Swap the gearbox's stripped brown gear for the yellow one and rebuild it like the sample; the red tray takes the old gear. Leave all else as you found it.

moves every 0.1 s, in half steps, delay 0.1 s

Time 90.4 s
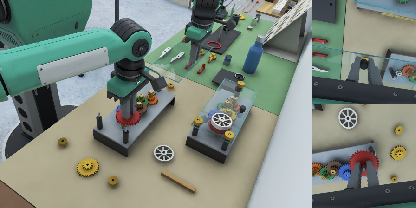C540 R492614372500600500448500415012e410564328 L540613447500600500448500415017e541563540

R535530418
R529552433
R521572451
R514586471
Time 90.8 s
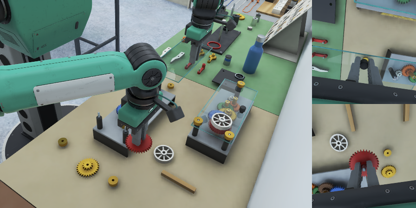C540 R499621357500600501448500415012e410567328 L540613447499600500448500415017e541563540

R506588484
R501574494499500498500
R499554498
R498534501
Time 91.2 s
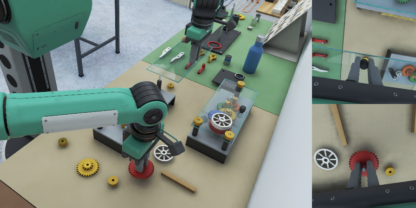C540 R501639352500600500448500415012e411575328 L540613447499600500448500415017e541563540

R498520501
R498508501
hold
hold
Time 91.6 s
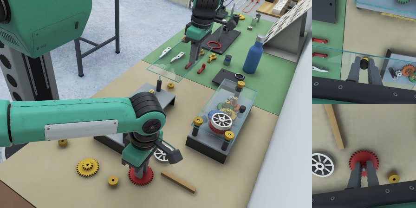C540 R501644352500600500448500415012e411578328 L540613447500600500448500415017e541563540

R498502501500500500513
hold
hold
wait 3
R498472501
